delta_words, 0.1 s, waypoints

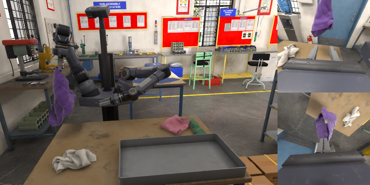R -491 194 1089, -21 97 -12, 62 3 -78, 2. L -263 443 1121, -97 19 -17, -17 1 98, 40. Base. Camera 665, -1 32 95, 100 3 0

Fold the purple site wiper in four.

R left 1 near 4 tipnear 2 cw 10 tipright 2 close 2 L left 8 up 2 tipaway 0 B500500500
